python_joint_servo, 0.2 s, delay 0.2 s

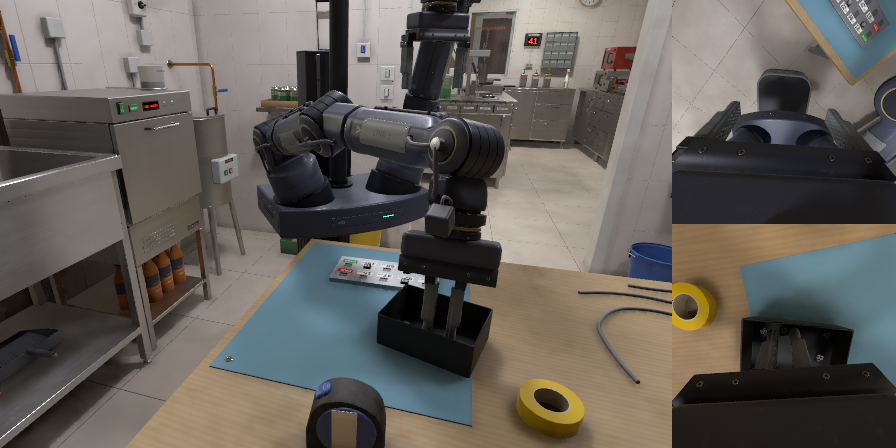R joints -5 78 10 14 -43 81 54, 747 -202 29, 21 -21 -96, -71 -70 0, 16. L joints -49 20 -9 75 -12 97 40, 376 26 303, 0 0 -100, 0 -100 0, 110. Torso joints 470. Camera 1075 -479 334, -86 37 -36, 39 92 0
right.servo_j([-0.093, 1.357, 0.169, 0.239, -0.750, 1.414, 0.937])
right.gripper.move(0.016)
left.servo_j([-0.863, 0.357, -0.163, 1.315, -0.210, 1.701, 0.701])
left.gripper.move(0.110)
torso.move(0.470)

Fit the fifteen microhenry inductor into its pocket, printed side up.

right.servo_j([-0.087, 1.379, 0.171, 0.213, -0.747, 1.412, 0.916])
